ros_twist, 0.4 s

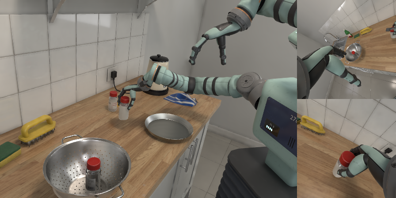R 563 -377 119, 27 22 -94, 63 -78 0, 36, tips 12 14 105, 18 63 105, 3 63 105. L 404 -50 428, 0 0 -100, -100 0 0, 81, tips 13 10 103, 18 -89 104, 3 -89 105. Camera 750 523 583, -28 -86 -42, -96 25 13

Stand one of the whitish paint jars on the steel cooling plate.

right_twist: {linear: {x: -0.153, y: 0.046, z: 0.001}, angular: {x: 0.01, y: 0.01, z: 0.57}}
right_gripper: {position: 0.022}
right_thumb: {thumb_x: 0.000, thumb_y: 0.000, thumb_z: 0.000}
right_index: {index_x: 0.000, index_y: 0.000, index_z: 0.000}
right_middle: {middle_x: 0.000, middle_y: 0.000, middle_z: 0.000}
left_twist: {linear: {x: -0.002, y: 0.000, z: 0.001}, angular: {x: 0.00, y: 0.00, z: 0.00}}
left_gripper: {position: 0.081}
left_thumb: {thumb_x: 0.000, thumb_y: 0.000, thumb_z: 0.000}
left_index: {index_x: 0.000, index_y: 0.000, index_z: 0.000}
left_middle: {middle_x: 0.000, middle_y: 0.000, middle_z: 0.000}
